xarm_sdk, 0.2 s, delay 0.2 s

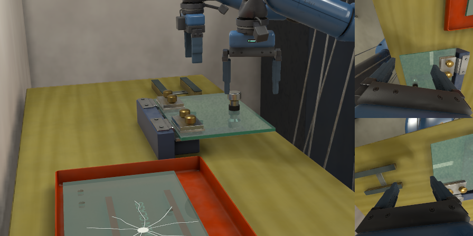R 357 -244 156, 0 0 -100, 4 100 0, 82. L 333 168 157, 0 -1 -100, 95 -33 0, 94. Base. Camera 747 1277 454, -21 -93 -30, -97 23 -3
right.set_servo_cartesian([356.7, -244.4, 155.7, -179.9, 0.2, 177.9])
right.set_gripper_position(742)
left.set_servo_cartesian([333.1, 167.8, 156.9, 179.9, 0.3, 71.0])
left.set_gripper_position(850)
base.move(0.0, 0.0, 0.0)

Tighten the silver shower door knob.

right.set_servo_cartesian([344.6, -250.0, 156.2, -179.8, -0.2, 177.2])
right.set_gripper_position(846)
left.set_servo_cartesian([341.5, 241.8, 156.3, 179.7, 0.1, 80.4])
base.move(0.0, -0.1, 0.0)
